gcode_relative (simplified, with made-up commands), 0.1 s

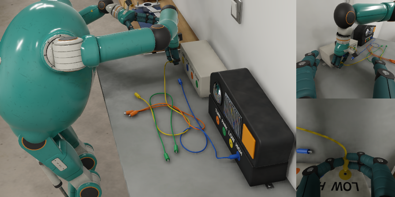R 508 116 33, 8 0 -100, -8 100 -1, 4, tips 0 -11 129, 12 9 130, -12 11 131. L 412 195 177, 64 -74 -22, -76 -65 -2, 126, tips 0 75 145, 12 -74 147, -12 -74 147. Base. Camera 42 -1700 1097, 15 82 -55, 98 -21 -4

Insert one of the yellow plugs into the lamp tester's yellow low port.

T1 G91 G1 X4.5 Y0.1 Z-0.4 A0.0 B0.0 C0.0 S0.5
